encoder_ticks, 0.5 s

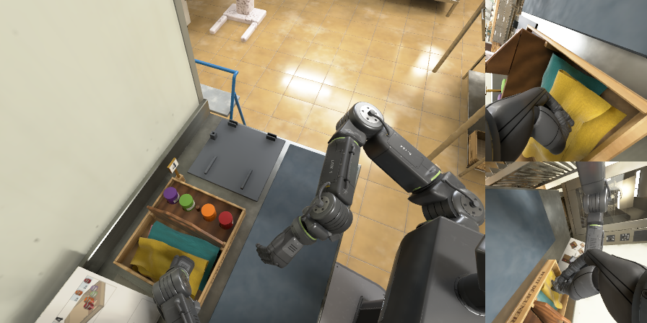R joints 104 22 -84 121 67 -58 6, 428 98 193, 58 6 -81, -4 100 4, 0, tips 12 37 103, 18 44 105, 3 41 105, -10 42 103, -23 43 92. L joints 96 44 -106 75 102 -55 -63, 635 262 22, 31 37 -88, -16 93 34, 0, tips 18 -37 68, 15 -39 104, 5 -37 63, -9 -33 56, -19 -33 50. Torso joints 664. Base. Camera 391 239 857, 29 -44 -85, -86 -51 -3
3228,2302,1091,3419,2805,1391,2121,0,12,37,103,18,44,105,3,41,105,-10,42,103,-23,43,92,3140,2549,845,2898,3203,1428,1328,0,18,-37,68,15,-39,104,5,-37,63,-9,-33,56,-19,-33,50,664,0,0,2048

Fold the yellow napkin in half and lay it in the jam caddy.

3227,2301,1091,3418,2806,1391,2120,0,13,40,103,18,42,105,3,40,104,-10,42,103,-23,43,92,3159,2540,810,2894,3195,1420,1332,0,17,-37,68,14,-41,105,5,-37,63,-9,-33,56,-19,-33,50,664,0,0,2048
